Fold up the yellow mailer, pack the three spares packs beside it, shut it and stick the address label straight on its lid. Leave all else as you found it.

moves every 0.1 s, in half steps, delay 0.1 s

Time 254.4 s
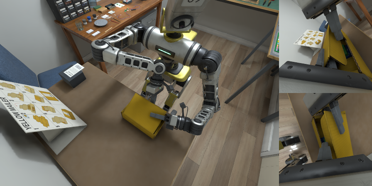C556 R521655331492589454443458429000e456598375 L517651317407513533525591533010e615675345

R498508500 L501508504495502505500
R498504498 L501506504497502504500
hold
hold
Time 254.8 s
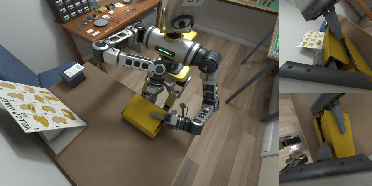C556 R521657332492589454443458429000e456599374 L517652317406512533522593528010e615675346

R504470509
R507440518500500500500
R494424509507500495500
R477434493517498489500
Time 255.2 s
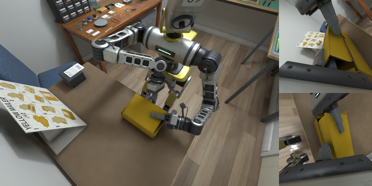C556 R522651334492589454443458429000e456596375 L517652318407512534522593528010e615676346

R460466474526496481500
R452500466531494478500
R462528474522496484500
R482540486 L500502500500500502510
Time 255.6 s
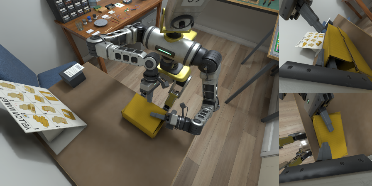C556 R514643330504596471441479422000e449597380 L517653318407512534522593528010e615676346

R495528495 L500498498
L505494497
R498504500 L527492487
L553492478
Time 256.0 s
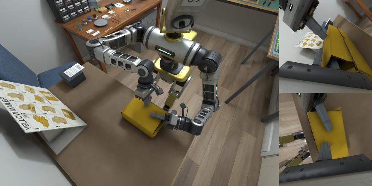C556 R512648328507596474441483421000e448601381 L518652317407511534522593528020e615675346

L566492475
R500506502 L568490475
R503516505 L568486475
R505530507 L568476475
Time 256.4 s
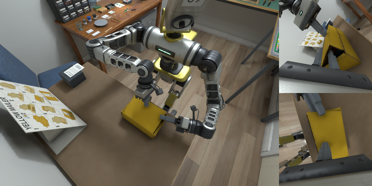C556 R512648328507596474441483421000e447601381 L531650313406511534521594528020e622673347

R504536509 L562452478
R505536507 L551436482
R503536505 L529454490
R502534502 L509482498
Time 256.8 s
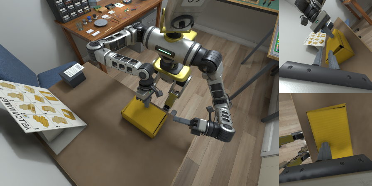C556 R513655330507596474441483421000e447605381 L544641308406511534521594528020e628668344

R502520502
hold
hold
R485472515507498497500
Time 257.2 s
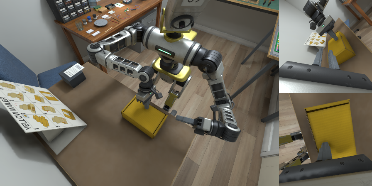C556 R513659330507596473441482421000e447607381 L545638307407511534521594528020e629667343

R463444533511496496500
R431450547514494493500
R409480557516492491500
R396502558514492491500e437512599
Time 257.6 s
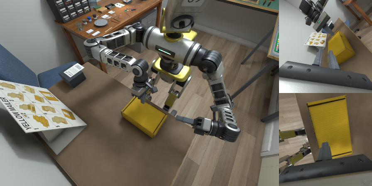C556 R505651336510598480443489419000e441604388 L546638307407511534521594528020e629667343

R394514558512494492500e446512603
R398522559509494494500
R407526557507496493500
R441518537
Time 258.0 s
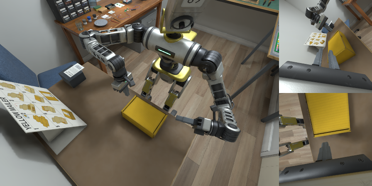C556 R483653349517598490447500415000e429607411 L545638307407511534521594528020e629667343

hold
hold
hold
hold
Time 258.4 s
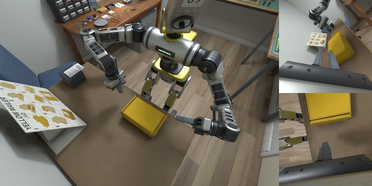C556 R475655353519598491448503415000e426609419 L545638307407511534521594528020e629667343

hold
R500500498500498500500
hold
R500500498500500500500
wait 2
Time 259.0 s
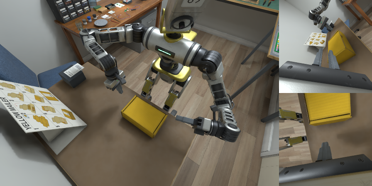C556 R475655353519598491448503415000e426609418 L545638307407511534521594528020e629667343

hold
R500498500e500496502 L500498500e495498503
R500488500e500488502 L500488500e495490503
R500476502e500476502 L500476500e498476502
R500464502e500464500 L500464500e500464500
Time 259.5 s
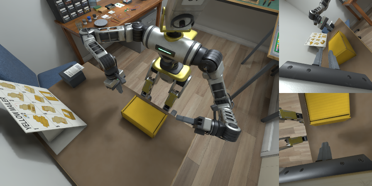C556 R475652353519598491448503415000e426606419 L545636307407511534521594528020e628665343

R500454500e500456500 L500454500e501456496
R500448500e500454498 L500448500e501454494
R500450500e500456498 L500450500e501456496
R500456500e500458500 L500456500e500458498
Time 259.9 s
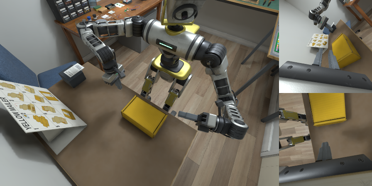C556 R475643353519598491448503415000e426599418 L545626307407511534521594528020e628658343

R498462500e500460500 L500462500e500460502
R500462500e500460500 L500462500e500460502
R500462500e500460500 L500462500e500460502
R500460500e500458500 L500460500e500460500
